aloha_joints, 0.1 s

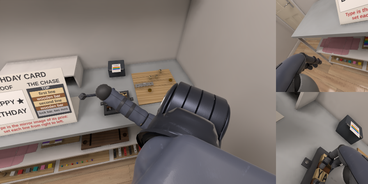R joints 3 18 4 109 -8 -87 47, 482 -388 36, 0 1 -100, 66 -75 -1, 14, tips 15 27 124, 16 68 125, 6 45 63, -10 42 57, -22 42 51. L joints 57 46 -70 95 38 -62 54, 611 227 99, 0 0 -100, -100 0 0, 96, tips 15 12 123, 21 -106 124, 4 -106 125, -13 -107 122, -28 -104 102. Torso joints 794. Base. Head -60 48. Camera 89 -68 654, 33 -58 -75, -87 -50 0
[0.997, 0.807, -1.229, 1.660, 0.671, -1.089, 0.936, 1.00, 0.015, 0.012, 0.123, 0.021, -0.106, 0.124, 0.004, -0.106, 0.125, -0.013, -0.107, 0.122, -0.028, -0.104, 0.102, 0.054, 0.314, 0.063, 1.898, -0.148, -1.524, 0.816, 0.15, 0.015, 0.027, 0.124, 0.016, 0.068, 0.125, 0.006, 0.045, 0.063, -0.010, 0.042, 0.057, -0.022, 0.042, 0.051, 0.794, 0.000, 0.000, 0.000, -1.053, 0.842]

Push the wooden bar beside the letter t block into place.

[0.997, 0.807, -1.229, 1.660, 0.671, -1.089, 0.937, 1.00, 0.015, 0.012, 0.123, 0.021, -0.106, 0.124, 0.004, -0.106, 0.125, -0.013, -0.107, 0.122, -0.028, -0.104, 0.102, 0.055, 0.315, 0.063, 1.899, -0.148, -1.525, 0.816, 0.17, 0.015, 0.025, 0.124, 0.016, 0.068, 0.125, 0.006, 0.043, 0.070, -0.010, 0.041, 0.060, -0.021, 0.040, 0.057, 0.794, 0.000, 0.000, 0.000, -1.051, 0.842]
